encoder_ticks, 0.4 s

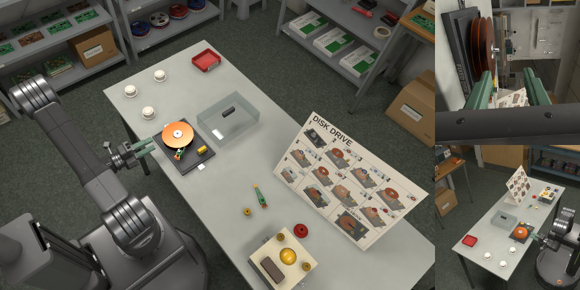R joints -93 66 130 -82 87 103, 274 267 81, 100 -9 0, 1 5 100, 42. Torso joints 492. Base. Camera 81 -389 1100, 33 41 -85, 79 -62 1
987,2801,3530,1115,3043,3223,42,492,0,0,2048

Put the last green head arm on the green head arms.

1043,2597,3427,1457,3082,2695,42,492,0,0,2048
